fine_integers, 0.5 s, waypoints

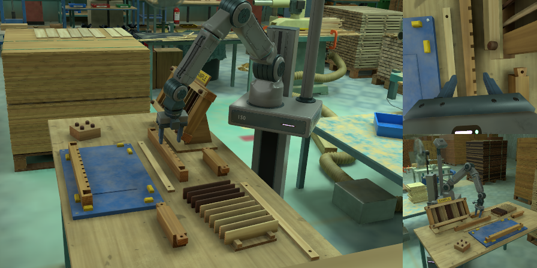R 455 -264 96, -19 -18 -97, -69 72 0, 62. Base. Camera 1965 476 754, -87 -35 -35, -39 92 4
45484,-26379,9629,10857,-26845,1374,6185,0,0,0

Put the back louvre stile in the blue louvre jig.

45127,-26515,3346,10743,-26929,1394,6185,1,0,-4
